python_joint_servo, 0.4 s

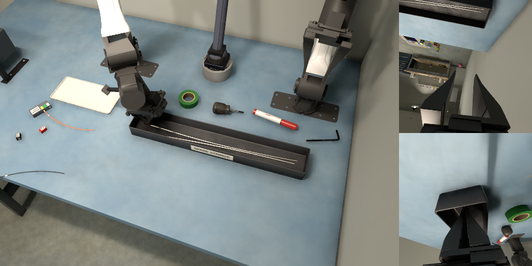R joints 36 2 124 43 74 -53, 282 -126 825, -1 32 -95, -100 0 1, 1. L joints 2 -46 103 76 88 0, 212 288 1073, 72 -6 -69, 6 100 -2, 39. Camera 768 251 1592, -53 -23 -82, -34 94 -4
right.servo_j([0.623, 0.031, 2.171, 0.747, 1.300, -0.919])
right.gripper.move(0.001)
left.servo_j([0.043, -0.794, 1.793, 1.330, 1.543, 0.008])
left.gripper.move(0.039)

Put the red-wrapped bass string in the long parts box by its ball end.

right.servo_j([0.629, 0.036, 2.173, 0.745, 1.308, -0.914])
right.gripper.move(0.000)
